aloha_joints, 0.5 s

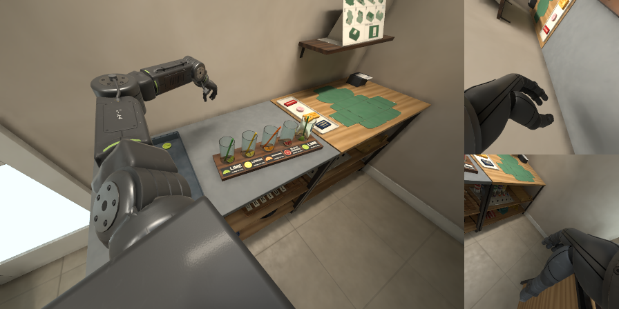R joints 35 121 -28 129 100 -48 28, 387 -389 1210, 0 0 -100, 100 0 0, 81, tips 13 -10 103, 18 89 104, 3 90 105, -11 90 102, -24 88 86. L joints -51 96 44 68 84 -47 -13, 479 689 1098, -7 34 -94, -99 -11 3, 24, tips 12 -21 105, 20 -58 105, 5 -58 106, -9 -34 55, -19 -34 49. Torso joints 818. Base. Head 50 48. Camera 103 61 1486, 43 51 -75, 76 -64 0
[-0.887, 1.674, 0.772, 1.191, 1.459, -0.816, -0.235, 0.30, 0.012, -0.021, 0.105, 0.020, -0.058, 0.105, 0.005, -0.058, 0.106, -0.009, -0.034, 0.055, -0.019, -0.034, 0.049, 0.604, 2.117, -0.491, 2.248, 1.749, -0.839, 0.480, 1.00, 0.013, -0.010, 0.103, 0.018, 0.089, 0.104, 0.003, 0.090, 0.105, -0.011, 0.090, 0.102, -0.024, 0.088, 0.086, 0.818, 0.000, 0.000, 0.000, 0.870, 0.839]

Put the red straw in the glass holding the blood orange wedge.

[-0.840, 1.124, 1.045, 0.821, 1.748, -1.100, -1.055, 0.30, 0.013, -0.021, 0.105, 0.020, -0.058, 0.106, 0.005, -0.058, 0.106, -0.009, -0.033, 0.056, -0.018, -0.034, 0.048, 0.597, 2.114, -0.485, 2.245, 1.745, -0.841, 0.482, 1.00, 0.013, -0.010, 0.103, 0.018, 0.089, 0.104, 0.003, 0.090, 0.105, -0.011, 0.090, 0.102, -0.024, 0.088, 0.086, 0.817, 0.000, 0.000, 0.000, 0.870, 0.839]
